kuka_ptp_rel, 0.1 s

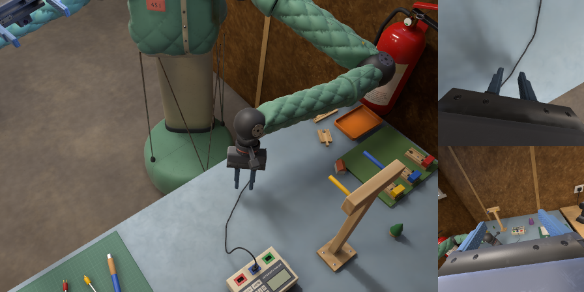R joints 59 58 -21 133 -103 50 28, 635 -198 569, 66 75 -7, 74 -66 -7, 110. L joints 58 57 -67 123 -124 84 57, 704 245 58, 36 -4 -93, -9 -100 0, 32. Torso joints 686. Camera 1290 170 1029, -60 0 -80, 0 100 0

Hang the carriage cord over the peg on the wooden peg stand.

L: PTP_REL {A1 -0.09, A2 0.06, A3 -0.11, A4 0.16, A5 -0.19, A6 -0.06, A7 -0.20}
